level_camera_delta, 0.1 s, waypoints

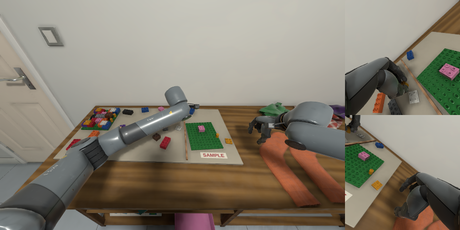R 373 405 371, 0 100 1, 5 -1 100, 27, tips 16 17 123, 26 76 125, 6 44 75, -13 40 67. L 44 428 529, 1 100 2, -13 2 -99, 7, tips 17 -34 123, 25 -59 125, 6 -57 125, -14 -43 56. Base. Head 3 38. Camera 506, 0 61 79, 100 0 0

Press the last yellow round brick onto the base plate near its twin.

R500500500500500500501t500500500i500500500m500500500r500500500 L553499488501510500493t501490497i500506498m500506497r500500500 B500500500 E497500
